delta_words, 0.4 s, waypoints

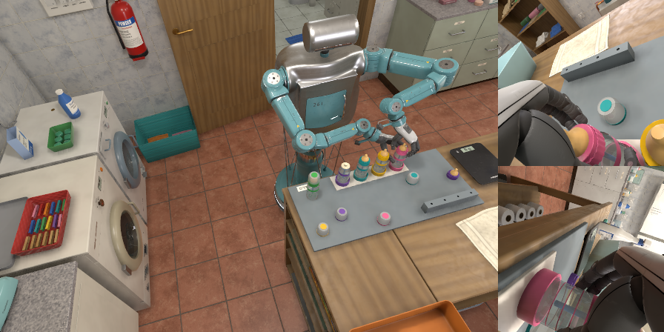R 581 1129 942, 36 47 -81, 91 1 41, 45, tips 15 16 124, 21 77 126, 4 76 126. L 580 1072 935, 0 100 0, -80 0 61, 55, tips 15 -12 125, 21 -82 126, 4 -81 126. Base. Camera 2063, -7 76 64, 100 9 0

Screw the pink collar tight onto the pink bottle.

R right 0 tipaway 0 close 15t501522495i499486498m500493498 L right 1 near 1 ccw 26 close 15t500492500i500510500m500507500 B500500500
